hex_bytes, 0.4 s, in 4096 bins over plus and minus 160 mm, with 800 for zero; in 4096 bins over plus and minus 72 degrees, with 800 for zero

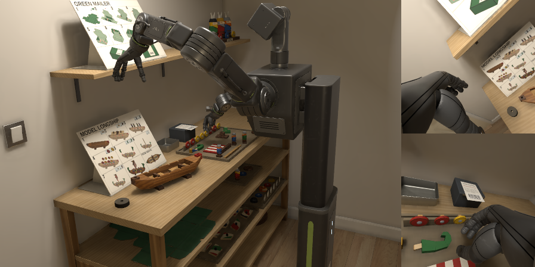R 10 625 2009, -24 97 -9, -37 0 93, 19, tips 12 24 104, 20 55 105, 5 55 105, -8 34 55, -18 33 50. L -245 220 1338, 0 100 0, 88 0 -47, 81, tips 13 10 103, 18 -89 104, 3 -90 105, -11 -90 102, -24 -88 86. Base. Camera 1574, -1 30 95, 100 4 0

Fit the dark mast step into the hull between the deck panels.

455BE079274285BA86C51800800800800800800800800800800800800800800800800800800800800800000800800800800800800800800800800800800800800800800800800
